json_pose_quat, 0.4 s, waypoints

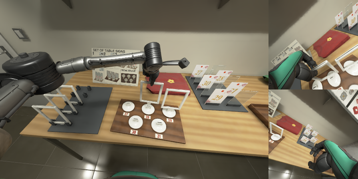R 239 -471 454, 1 0 -100, 98 -21 1, 22, tips 15 28 124, 24 65 125, 6 65 125, -10 40 66, -21 39 59. L 497 -56 252, 6 -2 -100, -99 9 -6, 4, tips 14 -35 124, 24 -53 126, 6 -54 125, -10 -43 55, -22 -42 51. Base. Head 4 41. Camera 98 6 566, 73 6 -68, 8 -100 0
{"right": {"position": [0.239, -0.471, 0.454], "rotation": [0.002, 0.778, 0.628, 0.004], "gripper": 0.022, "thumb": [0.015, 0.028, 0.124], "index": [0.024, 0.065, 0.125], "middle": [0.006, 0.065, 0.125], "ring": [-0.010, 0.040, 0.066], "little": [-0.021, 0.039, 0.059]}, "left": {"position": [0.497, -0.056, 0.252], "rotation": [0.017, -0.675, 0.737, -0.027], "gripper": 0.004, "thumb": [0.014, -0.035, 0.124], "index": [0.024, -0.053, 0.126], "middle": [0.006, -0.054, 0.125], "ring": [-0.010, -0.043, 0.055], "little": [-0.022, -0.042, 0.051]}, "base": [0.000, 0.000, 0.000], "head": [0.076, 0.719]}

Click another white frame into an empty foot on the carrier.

{"right": {"position": [0.240, -0.471, 0.454], "rotation": [0.001, 0.778, 0.628, 0.002], "index": [0.024, 0.065, 0.126], "middle": [0.006, 0.066, 0.125]}, "left": {"position": [0.498, -0.058, 0.246], "rotation": [0.020, -0.682, 0.731, -0.024], "gripper": 0.001, "thumb": [0.017, -0.054, 0.118], "index": [0.021, -0.043, 0.122], "middle": [0.005, -0.047, 0.122], "ring": [-0.011, -0.044, 0.055]}, "base": [0.000, 0.000, -0.001]}
